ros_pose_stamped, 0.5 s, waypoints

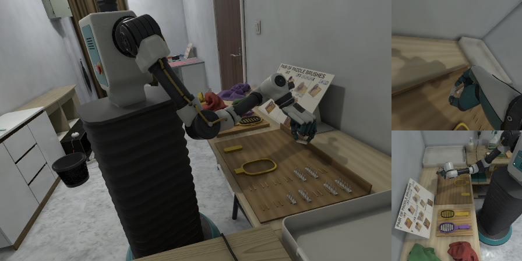R 430 -474 103, 0 -1 -100, 17 -99 1, 17, tips 16 25 124, 15 69 125, 6 45 63, -10 43 56, -22 42 51. Base. Camera -270 -858 525, 48 77 -42, 80 -58 -14
pose: {position: {x: 0.4299, y: -0.4739, z: 0.1030}, orientation: {x: 0.996, y: 0.084, z: 0.000, w: 0.004}}
gripper: {position: 0.0166}
thumb: {thumb_x: 0.0157, thumb_y: 0.0249, thumb_z: 0.1243}
index: {index_x: 0.0147, index_y: 0.0686, index_z: 0.1252}
middle: {middle_x: 0.0063, middle_y: 0.0446, middle_z: 0.0628}
ring: {ring_x: -0.0099, ring_y: 0.0430, ring_z: 0.0558}
little: {little_x: -0.0220, little_y: 0.0421, little_z: 0.0509}
base: {forward: 0.0000, left: 0.0000, turn_left: 0.000}

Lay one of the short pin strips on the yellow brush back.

pose: {position: {x: 0.4585, y: -0.3388, z: 0.1025}, orientation: {x: 0.868, y: 0.496, z: -0.001, w: -0.001}}
gripper: {position: 0.0017}
thumb: {thumb_x: 0.0160, thumb_y: 0.0388, thumb_z: 0.1209}
index: {index_x: 0.0172, index_y: 0.0552, index_z: 0.1222}
middle: {middle_x: 0.0063, middle_y: 0.0441, middle_z: 0.0635}
ring: {ring_x: -0.0102, ring_y: 0.0426, ring_z: 0.0560}
little: {little_x: -0.0215, little_y: 0.0417, little_z: 0.0511}
base: {forward: -0.0001, left: -0.0001, turn_left: 0.000}
